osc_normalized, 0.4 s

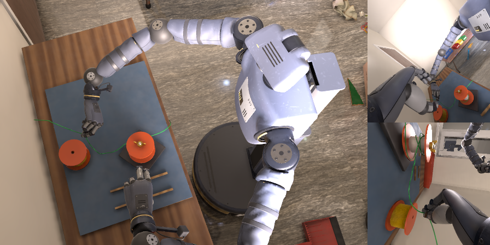R 713 -50 938, 67 49 -56, -53 84 12, 0, tips 15 43 125, 25 49 125, 7 48 126, -10 43 56, -22 42 51. L 500 248 1230, 13 -48 -87, 11 88 -47, 55, tips 15 -12 124, 24 -82 125, 7 -82 125, -10 -40 66, -21 -39 60. Base. Camera 429 506 2355, -7 -36 -93, -99 15 1

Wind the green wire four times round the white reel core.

[-0.006, 0.578, -0.032, -0.132, 0.162, -0.046, 1.00, 0.007, 0.056, -0.021, -0.007, -0.025, -0.008, -0.006, -0.028, -0.014, 0.000, 0.000, 0.000, 0.000, 0.000, 0.000, 0.000, 0.000, 0.000, 0.000, 0.000, 0.000, -0.16, 0.000, 0.000, 0.000, 0.000, 0.000, 0.000, 0.000, 0.000, 0.000, 0.000, 0.000, 0.000, 0.000, 0.000, 0.000, 0.000, 0.000, 0.000]
